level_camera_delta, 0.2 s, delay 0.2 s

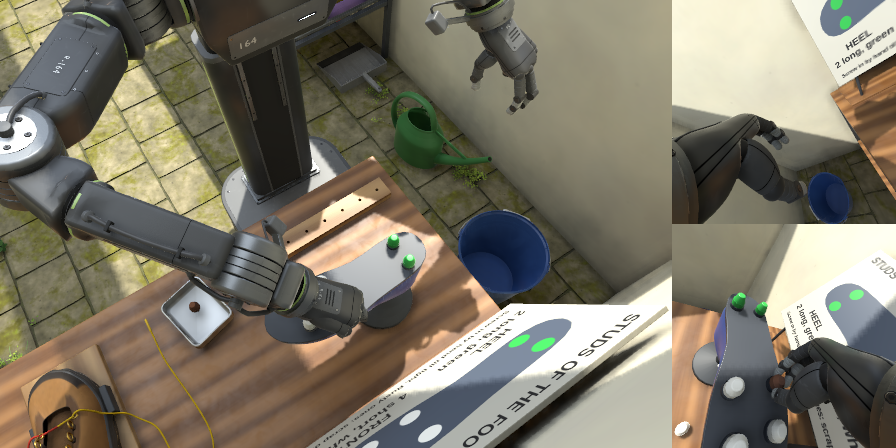R -20 669 186, -3 100 0, 99 3 -13, 9, tips 11 29 103, 21 54 106, 5 48 104, -8 35 48, -18 35 43. L 225 578 500, 0 100 0, -76 0 65, 53, tips 13 -7 104, 20 -72 106, 5 -72 105, -8 -34 55, -18 -33 50. Base. Camera 864, -3 90 44, 100 4 0

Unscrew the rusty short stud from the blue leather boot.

R503499502501416497499t501500500i500501500m500500499r500500500l501499500 L501500501500500500499t500500500i500500500m500500500r500499500l500500500 B500500500
